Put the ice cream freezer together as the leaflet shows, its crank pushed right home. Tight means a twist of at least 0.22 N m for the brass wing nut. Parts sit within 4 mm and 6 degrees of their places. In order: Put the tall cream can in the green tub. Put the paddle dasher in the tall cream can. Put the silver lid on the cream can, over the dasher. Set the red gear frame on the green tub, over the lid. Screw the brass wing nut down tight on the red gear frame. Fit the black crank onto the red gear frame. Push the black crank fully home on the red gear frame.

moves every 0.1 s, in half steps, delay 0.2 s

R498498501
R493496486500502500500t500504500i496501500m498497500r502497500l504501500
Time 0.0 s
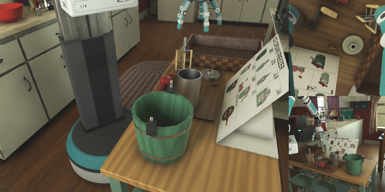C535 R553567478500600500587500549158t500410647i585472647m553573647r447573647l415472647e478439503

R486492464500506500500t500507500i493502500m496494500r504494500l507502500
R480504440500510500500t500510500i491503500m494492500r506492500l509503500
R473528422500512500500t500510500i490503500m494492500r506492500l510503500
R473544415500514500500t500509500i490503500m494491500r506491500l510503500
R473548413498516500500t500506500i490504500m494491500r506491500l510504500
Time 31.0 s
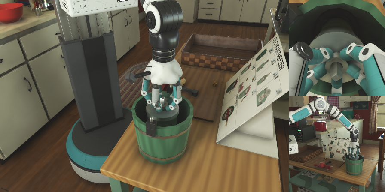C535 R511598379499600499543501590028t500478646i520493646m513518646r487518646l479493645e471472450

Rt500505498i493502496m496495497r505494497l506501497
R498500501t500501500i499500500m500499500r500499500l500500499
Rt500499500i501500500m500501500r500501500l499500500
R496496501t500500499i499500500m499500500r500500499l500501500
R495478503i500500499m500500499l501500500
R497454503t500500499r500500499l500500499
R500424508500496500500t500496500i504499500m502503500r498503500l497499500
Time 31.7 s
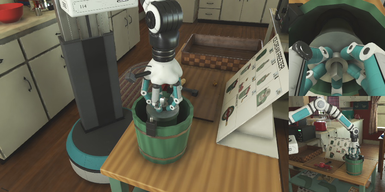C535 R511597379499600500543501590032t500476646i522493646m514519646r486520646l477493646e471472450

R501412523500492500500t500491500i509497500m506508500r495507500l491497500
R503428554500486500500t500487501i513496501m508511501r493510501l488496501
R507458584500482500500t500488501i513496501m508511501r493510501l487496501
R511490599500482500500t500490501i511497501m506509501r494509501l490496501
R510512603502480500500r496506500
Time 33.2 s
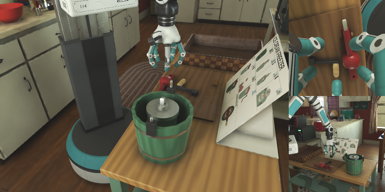C535 R518595444500600500494500600068t500458647i540487647m524534647r476534647l460487647e476447479

R509556584502482499500
R506566571500484498500
R502566544500488498500
R500556518
R499532504500498500500
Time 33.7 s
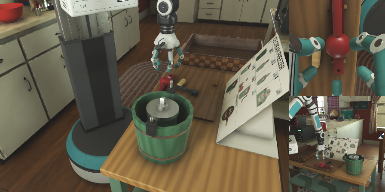C535 R521611467500600500477500597068t500458647i540487647m524534647r475534647l460487647e488452485

hold
hold
hold
R496518499500500498500
R496536499
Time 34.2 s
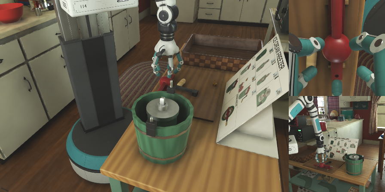C535 R521617468500600500476500597068t500458647i540487647m524534647r475534647l460487647e493458484

R496544501
R498544501t500502500i498500500m499498500r501499500l502501500
R498538501t500506500i494502500m497495500r503496500l506502500
R498528501t500509500i491503500m495493500r505493500l509503500
R498514500t500511500i489503500m493491500r506491500l510503500
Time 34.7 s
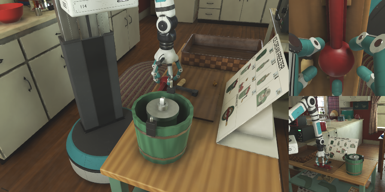C535 R521628467500600500476500597066t500459647i539487647m524533647r476534646l461488647e497466481

Ri489503500m493491500r507490500l510503500
Rt500504498i494501497m497496497r502497498l506501497
Rt500510495i486504493m492488493r507489494l515504493
Rt500516492i478507488m487481488r512483489l523507488
R498498501t500517492i477507488m486480489r513482489l524507488
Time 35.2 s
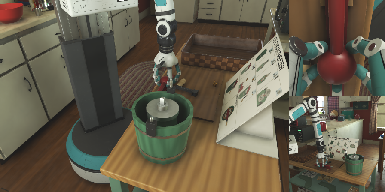C535 R521631467500600500476500597054t500465648i533489648m520528647r479529647l467489648e499469480

Ri477507489r513482491l523507489
Rt500516493m487481490
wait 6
R498472500
R499448498
R496422489
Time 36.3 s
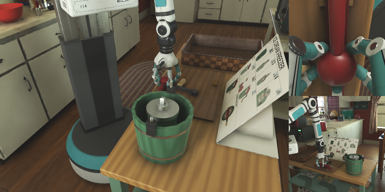C535 R521631467500600500476500597052t500466646i532490646m520528646r480528646l468490646e499469480

R493402476
R492398457
R489408442
R489418427
R489426417
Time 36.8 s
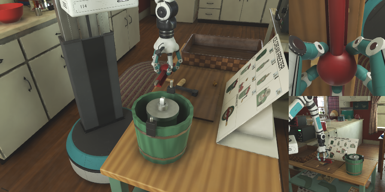C535 R520610462501600500476500597052t500466646i532490646m520528646r480528646l468490646e487453483

R488434411
R487442408
R485448406
R486452404
R486454402
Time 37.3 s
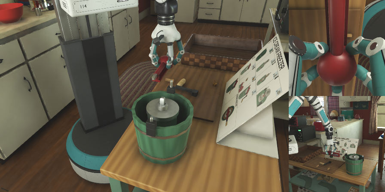C535 R518592439501600501476500597052t500466646i532490646m520528646r480528646l468490646e474446479

R484456402
R484458402
R485458400498502501500
R485458400
R485462400
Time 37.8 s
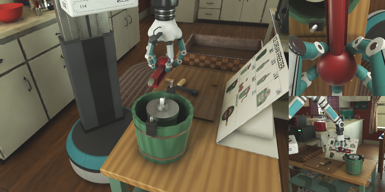C535 R515581411501600501476499597052t500466646i532490646m520528646r480528646l468490646e469448470

R485476400
R485494406
R491520436
R495538470
R498526493
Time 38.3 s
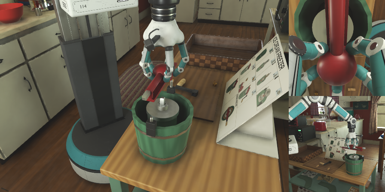C535 R511575383500600501476499597052t500466646i532490646m520528646r480528646l468490646e467458458

R498504501
hold
hold
hold
hold
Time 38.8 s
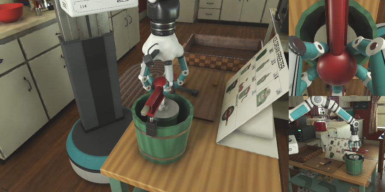C535 R511581379500600500476500597052t500466646i532490646m520528646r480528646l468490646e468463454

hold
R498496501
hold
Ri477506490l523505490
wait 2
R498502500498502500500
R498508500499502498500
R498512500499500498500
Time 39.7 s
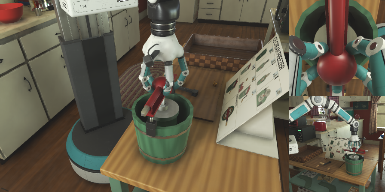C535 R511581379500600500477500597052t500466646i532490647m520528646r480528646l468490646e468463454

R498510500
R498510501
R498510501
R498512501
R498512501
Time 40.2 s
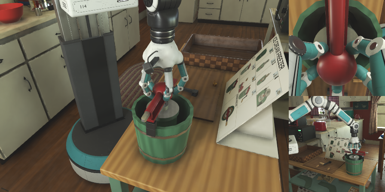C535 R511586379501600499477501597052t500466646i532490647m520527646r480528646l468489646e469465453

R498510501
R498508501
R498504501
hold
hold
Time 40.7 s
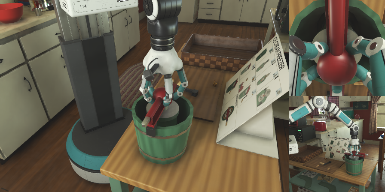C535 R511590379501600499477501597052t500466646i532490647m520527646r480528646l468489646e469467452

R498500501t500508497i488503496m493490496r506491496l512503496
Rt500501500i499500500m500500501r500500501l501500500
Rt500499500i501500500m500501500r500501500l499500500
Rm500501500r500501500
Rt500500499m500500499r500500499l500500499
Rt500499500i501500500m501501500r499501500l499500500
Rt500495500i505498500m503504500r497504500l495498500
Rt500493500i507497499m504505500r496505500l493498500
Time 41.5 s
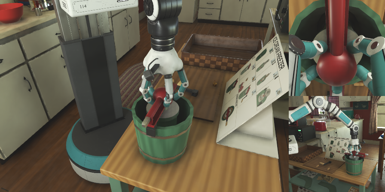C535 R511590379501600499477501597056t500464646i534489647m521529647r479530646l466489647e470468452

Rt500495500i505498500m503504500r497504500l495498500
Rt500498500l498499500
hold
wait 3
R498486501
R498464501
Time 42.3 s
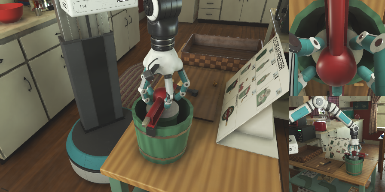C535 R511590379501600499477501597068t500458646i541487647m525534647r476534646l460487647e470468452

R502442509500504500500
R511426521500512500500
R529438542500518500500t500503500i496501500m498497500r501498500l504501500
R548474565502524500500t500507500i493502500m496494500r503495500l507502500
R561508580502528500500t500510500i490503500m494492500r505492500l510503500
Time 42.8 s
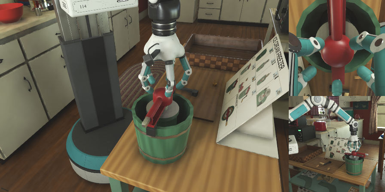C535 R513579381501600499481501598068t500458646i541487647m525534647r476534646l460487647e468461456

R563524581500530500500t500510500m494492500r507491500l510503500
R559530580500532500500t500505500i494502500m497496500r503496500l505502500
R557534579502534499500t500504500i495502500m497497500r503496500l504502500
R557536579500534498500t500502499i495502498m498497498r502498499l504502498
R557534579500536500500t500508497i489504495m493491495r506491496l511504495
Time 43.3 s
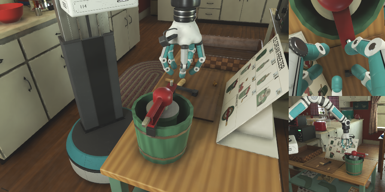C535 R529580402500600499508501600047t500469646i531490647m518525647r481526646l471490647e476457465

R559532580500538500500t500501500i499500500m500499500r501499500l501500500
R559534580500536498500t500503499i494502498m497496498r503495498l505501498
R557536579502536499500t500497502i505498503m503504503r498503503l495498503
R558534578502538499500r498502502
R559534580500538500500
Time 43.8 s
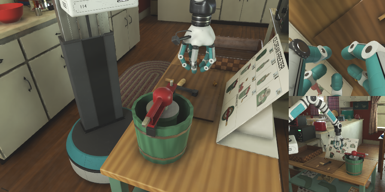C535 R545591424500600499542501591036t500473645i524492645m515521645r485521645l476492645e487459473

R559534580500536500500i502499500
R559534580500534498500t500499500i501500500l499500500
R558532578500534498500
R558536578500534498500
R558540578500532498500
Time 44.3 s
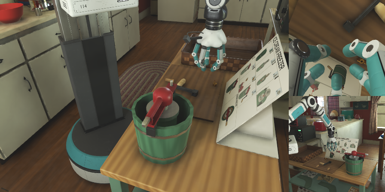C535 R562601446500600499570501571041t500471647i527491647m517523647r483523647l473491647e498467482

R553548572502530499500
R544562564502528499500
R532566545500522498500
R515562522500514498500
R502544509500506498500
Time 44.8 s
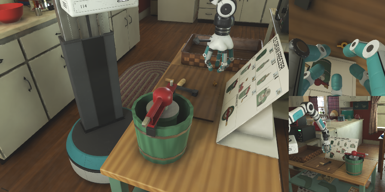C535 R578615467500600500588500547042t500471647i528491647m517523647r483523647l473491647e510480491

R498518501
hold
hold
hold
hold
